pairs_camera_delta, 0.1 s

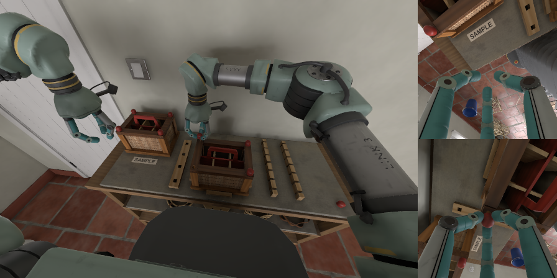R -36 -17 553, 0 70 72, -30 68 -67, 16, tips 0 -15 146, 15 8 146, -14 8 146. L -333 -14 436, 0 70 72, 99 9 -9, 26, tips 0 21 147, 18 -11 147, -18 -10 147. Base. Camera 568, 0 -70 -72

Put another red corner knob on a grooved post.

R: position x=+0 y=+4 z=+4 grip=-15 thumb thumb_x=+0 thumb_y=+9 thumb_z=-4 index index_x=-13 index_y=-7 index_z=-7 middle middle_x=+13 middle_y=-7 middle_z=-7 | L: position x=+0 y=+0 z=+0 grip=+1 thumb thumb_x=+0 thumb_y=+0 thumb_z=+0 index index_x=+0 index_y=+0 index_z=+0 middle middle_x=+0 middle_y=+0 middle_z=+0 | base forward=+0 left=+0 turn_left=+0.0
